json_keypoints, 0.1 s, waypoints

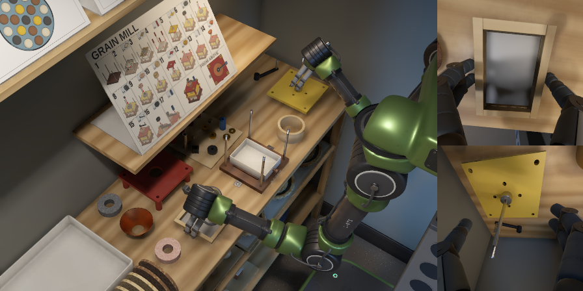R 534 -373 142, 32 -16 -93, 6 99 -15, 115, tips 0 -67 145, 12 65 147, -12 65 147. L 510 272 18, 21 2 -98, 5 -100 -1, 98, tips 0 58 145, 12 -57 146, -12 -57 146. Base. Camera -57 991 1427, 38 -53 -76, -81 -59 1
{"right": {"points": [495.9, -353.5, 253.9, 530.4, -439.1, 151.8, 538.0, -306.1, 131.7], "thumb": [0.0, -66.6, 145.3], "index": [11.5, 65.1, 146.7], "middle": [-11.5, 65.4, 146.7]}, "left": {"points": [485.4, 270.0, 135.9, 512.8, 212.9, 18.1, 507.4, 330.8, 18.8], "thumb": [0.0, 58.5, 145.4], "index": [11.5, -56.6, 146.3], "middle": [-11.5, -56.7, 146.3]}, "base": [0.0, 0.0, 0.000]}

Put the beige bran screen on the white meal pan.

{"right": {"points": [495.7, -353.7, 253.9, 530.1, -439.4, 151.8, 537.7, -306.3, 131.7], "thumb": [0.0, -66.3, 145.4], "middle": [-11.5, 65.8, 146.7]}, "left": {"points": [485.6, 270.4, 135.8, 512.7, 221.0, 17.9, 507.6, 324.0, 18.7], "thumb": [0.0, 57.8, 145.3], "index": [11.5, -53.6, 146.5], "middle": [-11.5, -51.6, 146.4]}, "base": [0.0, 0.1, 0.000]}
